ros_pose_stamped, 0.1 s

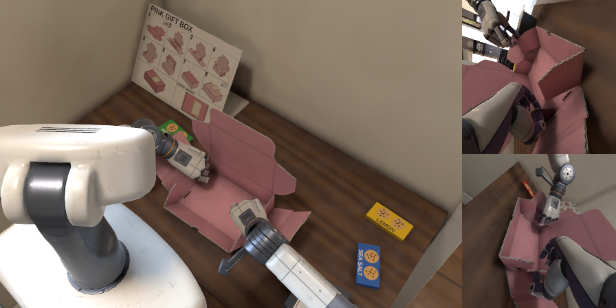R 424 51 850, 37 4 -93, 23 96 13, 18, tips 17 24 107, 17 70 107, 6 44 74, -10 40 66, -21 39 60. L 479 285 798, 47 3 -88, -8 100 0, 0, tips 17 -38 106, 19 -52 108, 7 -45 63, -10 -43 56, -22 -42 51. Base. Camera -14 -301 1866, 45 42 -79, 67 -74 -1
right_pose: {position: {x: 0.4240, y: 0.0510, z: 0.8502}, orientation: {x: 0.129, y: 0.973, z: 0.044, w: 0.184}}
right_gripper: {position: 0.0177}
right_thumb: {thumb_x: 0.0166, thumb_y: 0.0241, thumb_z: 0.1065}
right_index: {index_x: 0.0170, index_y: 0.0700, index_z: 0.1075}
right_middle: {middle_x: 0.0060, middle_y: 0.0436, middle_z: 0.0744}
right_ring: {ring_x: -0.0096, ring_y: 0.0404, ring_z: 0.0661}
right_little: {little_x: -0.0215, little_y: 0.0389, little_z: 0.0598}
left_pose: {position: {x: 0.4787, y: 0.2850, z: 0.7981}, orientation: {x: -0.040, y: 0.969, z: 0.008, w: 0.242}}
left_gripper: {position: 0.0000}
left_thumb: {thumb_x: 0.0173, thumb_y: -0.0376, thumb_z: 0.1057}
left_index: {index_x: 0.0193, index_y: -0.0516, index_z: 0.1079}
left_middle: {middle_x: 0.0068, middle_y: -0.0452, middle_z: 0.0629}
left_ring: {ring_x: -0.0104, ring_y: -0.0429, ring_z: 0.0558}
left_little: {little_x: -0.0219, little_y: -0.0421, little_z: 0.0511}
base: {forward: 0.0000, left: 0.0000, turn_left: 0.000}

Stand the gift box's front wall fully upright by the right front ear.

right_pose: {position: {x: 0.4219, y: 0.0531, z: 0.8312}, orientation: {x: 0.133, y: 0.973, z: 0.044, w: 0.184}}
right_gripper: {position: 0.0111}
right_thumb: {thumb_x: 0.0176, thumb_y: 0.0291, thumb_z: 0.1065}
right_index: {index_x: 0.0180, index_y: 0.0650, index_z: 0.1075}
right_middle: {middle_x: 0.0070, middle_y: 0.0436, middle_z: 0.0743}
right_ring: {ring_x: -0.0106, ring_y: 0.0404, ring_z: 0.0661}
right_little: {little_x: -0.0212, little_y: 0.0396, little_z: 0.0594}
left_pose: {position: {x: 0.4801, y: 0.2849, z: 0.7971}, orientation: {x: -0.040, y: 0.970, z: 0.008, w: 0.241}}
left_gripper: {position: 0.0004}
left_thumb: {thumb_x: 0.0187, thumb_y: -0.0463, thumb_z: 0.1019}
left_index: {index_x: 0.0213, index_y: -0.0428, index_z: 0.1027}
left_middle: {middle_x: 0.0068, middle_y: -0.0453, middle_z: 0.0630}
left_ring: {ring_x: -0.0106, ring_y: -0.0433, ring_z: 0.0555}
left_little: {little_x: -0.0215, little_y: -0.0421, little_z: 0.0513}
